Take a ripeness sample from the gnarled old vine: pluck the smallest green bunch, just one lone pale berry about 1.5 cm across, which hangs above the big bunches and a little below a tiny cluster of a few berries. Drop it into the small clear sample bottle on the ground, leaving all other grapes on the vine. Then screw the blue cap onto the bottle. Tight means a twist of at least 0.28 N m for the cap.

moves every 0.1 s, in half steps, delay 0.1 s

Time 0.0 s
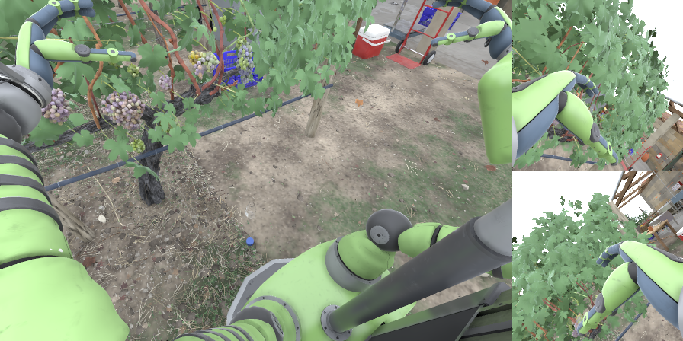C549 R608540406407510534529465589118t515472641i523610644m506610644e665590282 L436544367568502573569531435118t515527641i523390644m506390644e481560243

hold
Ri499500500m500498500
Ri497500500m499475497
Ri495500500m498441479
Ri493500500m500431451
Rm502452449
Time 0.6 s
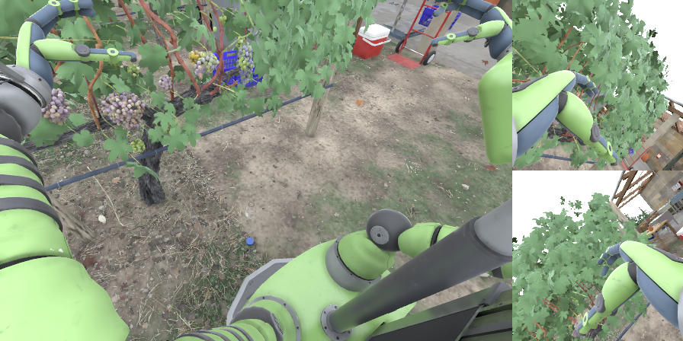C549 R608540406407510534529465589094t515472641i518610644m504553622e665590282 L436544367568502573569531435118t515527641i523390644m506390644e481560243

Rm502481461
hold
Rm500499492
Rt500501500i500499500m500500496
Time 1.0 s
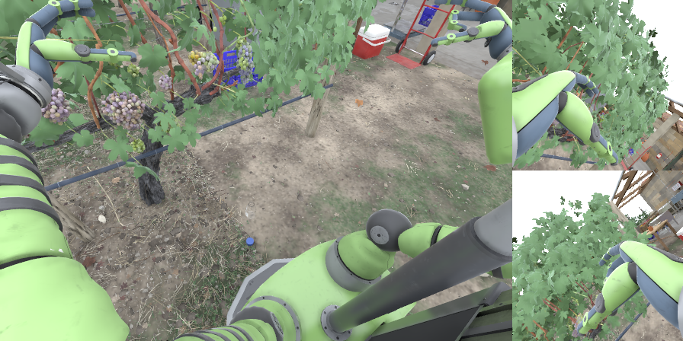C549 R608540406407510534529465589085t515472641i515610644m506534583e665590282 L436544367568502573569531435118t515527641i523390644m506390644e481560243

R495502503499500502500t500506502i500494500m500500498
R485508508497502503500t500511502i500488500
R466518518493502508500t500511504i500488500
R444528528490504515500t500512501i500488500
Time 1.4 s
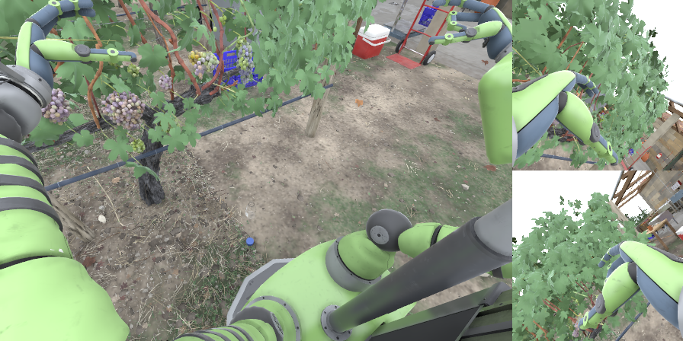C549 R606541407407509535530466589070t515482644i515599644m506534581e665589282 L436544367568502573569531435118t515527641i523390644m506390644e481560243

R420540539486506519500t500510500i500488500
R400550548482508524500t500506498i500488500
R388558556479510527500t500505499i500488500
R382562556478510528500t500506501i500488500
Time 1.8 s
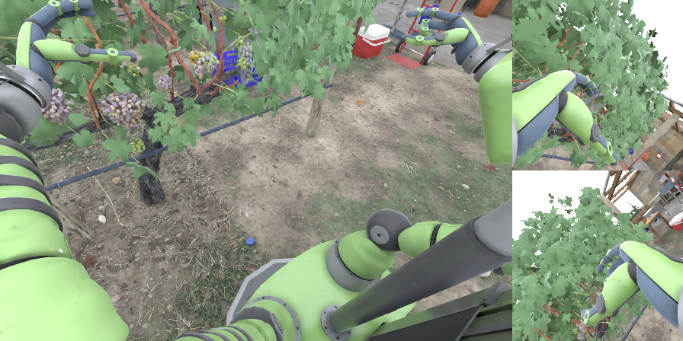C549 R592548414407501538536478591054t515490645i515585644m506534581e664585285 L436544367568502573569531435118t515527641i523390644m506390644e481560243

R381564558477512530500i500488500
R379564557477512530500t500508499i500488500
R378562558477510530500t500506500i500488500
R378562558478510528500t500509501i500489500
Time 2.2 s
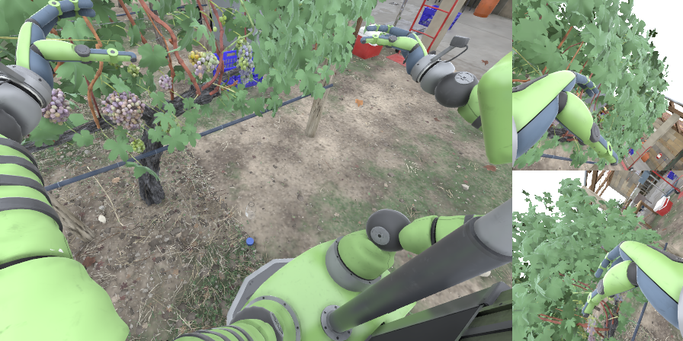C549 R573557424410491544544496590038t515498645i515569644m506534581e663578298 L436544367568502573569531435118t515527641i523390644m506390644e481560243

R378560558478510528500t500512502i500495500
R379560557478510528500t499512501i500496500
R379560557478510528500t499512501
R379560557478510528500t499512501
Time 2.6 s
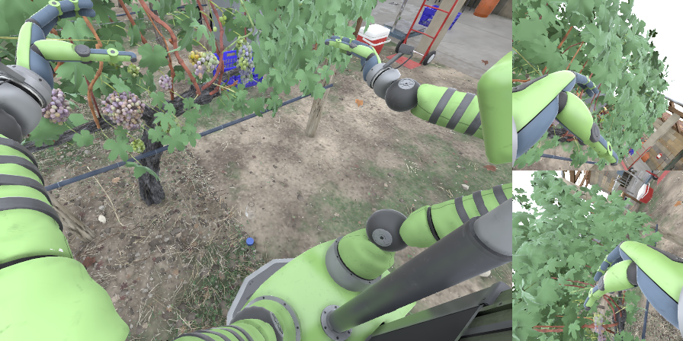C549 R556565432414484549547512587025t516509646i515563644m506535581e660570314 L436544367568502573569531435118t515527641i523390644m506390644e481560243

R379560557478510528500t499502500i500497499m500499499
R378560558478512531500t499502500i500496499m500499497
R378560555478510531500t499504500i499500500m500498500
R378560555478510531500t499505500i500501501
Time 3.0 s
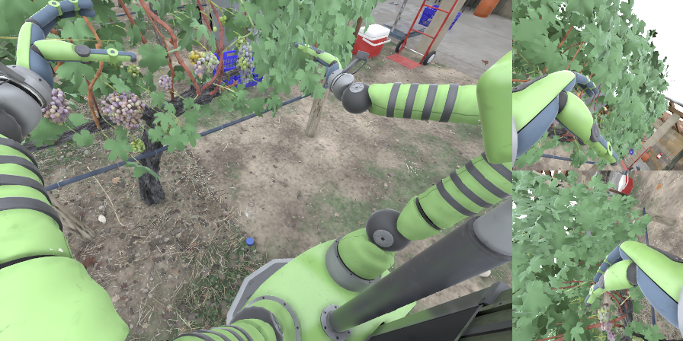C549 R535575443421476557549533581018t516514647i515560643m506535580e642560342 L436544367568502573569531435118t515527641i523390644m506390644e481560242

R378558555478510528500
R379558557478510528500t499500500
R379558557478510528500t499503500i500496498m501499499
R379558557477510530500i500500499m501499501
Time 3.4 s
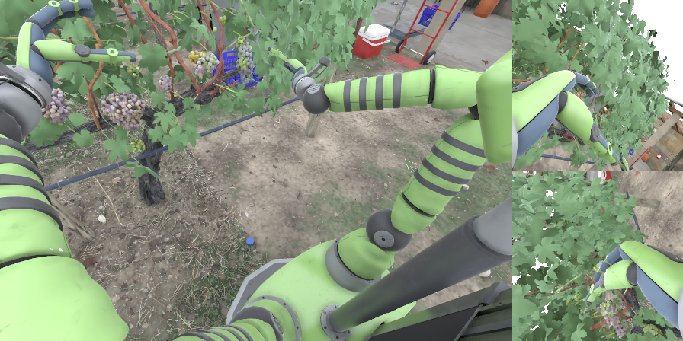C549 R516584452429472564546550573017t516516647i515561644m506534580e623558361 L436544367568502573569531435118t515527641i523390644m506390644e481560242

R379554559478510528500t499502500i500498499m500499500
R383548565480510525500t499503500i500499500m500499497
R389538573486508519500m500500496
R395526584490504515500m500500496
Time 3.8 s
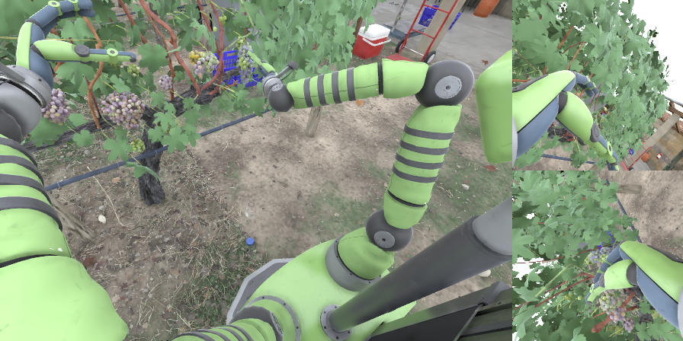C549 R497592463437470571542564564014t516518647i515559643m506535579e602563376 L436544367568502573569531435118t515527641i523390644m506390644e481560242

R405514587m500500496
R417504587i500503501m500498503
R437498572
R456496554
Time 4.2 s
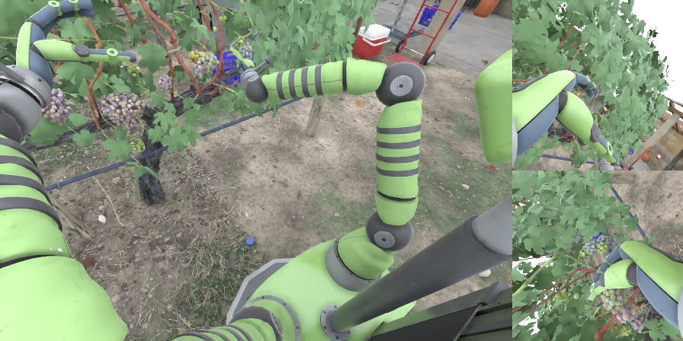C549 R483594477438469572540567562013t516519647i516561644m506534579e588570385 L436544367568502573569531435118t515527641i523390644m506390644e481560242

R475496534
hold
hold
hold
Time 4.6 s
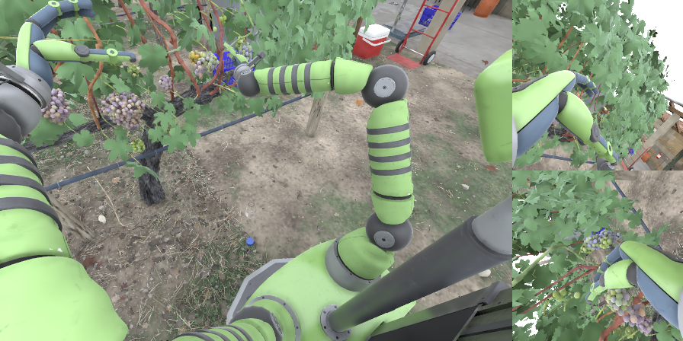C549 R479594481438469572540567563014t516519647i516561644m506534580e585573387 L436544367568502573569531435118t515527641i523390644m506390644e481560242

hold
Rt499501499
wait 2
R504496498
hold
Rm500500501
hold
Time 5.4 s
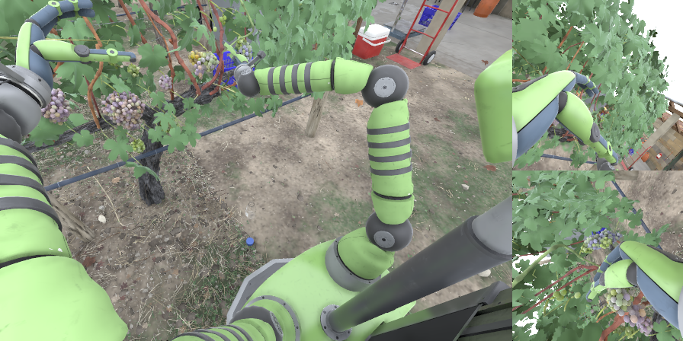C549 R480594481438469572540567563011t517522647i516561644m506534580e585572387 L436544367568502573569531435118t515527641i523390644m506390644e481560242

Rm500500502
hold
R500496500t499498499
R495492506m500499501
R486486517500502500500
R474476533
R465470544
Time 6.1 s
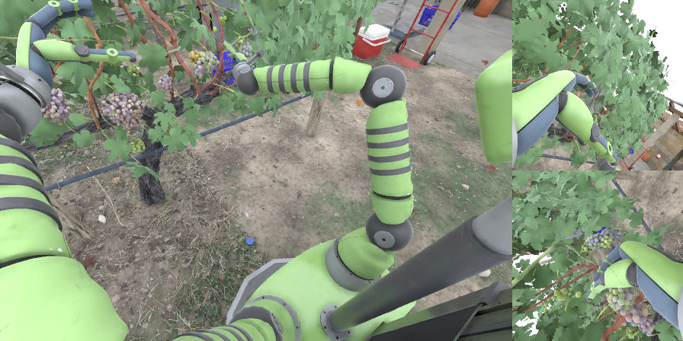C549 R478593483438469572540567562011t517522647i516562644m506534581e584573387 L436544367568502573569531435118t515527641i523390644m506390644e481560242

R461466548
R461470548
R463474545
R467478541
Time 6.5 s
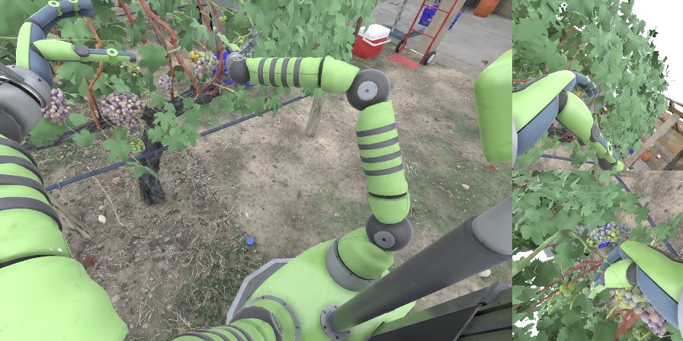C549 R472588490439470573540567562011t517522647i516562644m506534581e577577390 L436544367568502573569531435118t515527641i523390644m506390644e481560242

R473482534
R476486527
R484488521
R490490515
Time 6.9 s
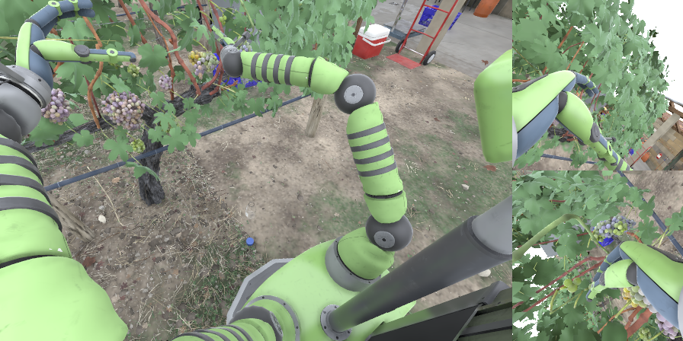C549 R467585496439469573540567562011t517522647i516562644m506534581e570583393 L436544367568502573569531435118t515527641i523390644m506390644e481560242

Rt499497498
Rm500500501
hold
hold
Rt498499498
